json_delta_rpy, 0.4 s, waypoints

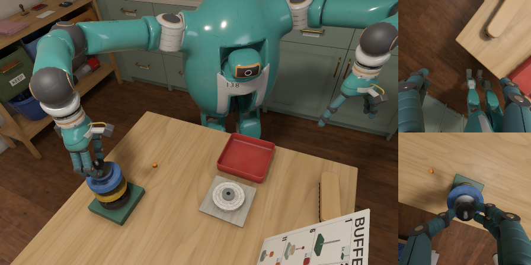R 448 -496 185, 0 0 -100, 97 -24 0, 32, tips 0 -25 146, 12 25 146, -12 23 146. L 445 198 150, 0 0 -100, 0 -100 0, 126, tips 0 75 145, 12 -74 147, -12 -74 147. Base. Camera 919 -295 690, -70 10 -71, 21 97 -8

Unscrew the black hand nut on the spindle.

{"right": {"position": {"x": 0.4, "y": 2.0, "z": 0.0}, "rotation": {"roll": -0.2, "pitch": 0.5, "yaw": -48.9}, "grip": 0.34, "thumb": {"thumb_x": 0.0, "thumb_y": -6.0, "thumb_z": 0.0}, "index": {"index_x": 0.0, "index_y": 4.1, "index_z": 0.1}, "middle": {"middle_x": 0.0, "middle_y": 6.0, "middle_z": 0.0}}, "left": {"position": {"x": -0.5, "y": 0.8, "z": 0.4}, "rotation": {"roll": -0.2, "pitch": -0.1, "yaw": 0.0}}, "base": {"forward": 0.1, "left": -0.1, "turn_left": 0.0}}
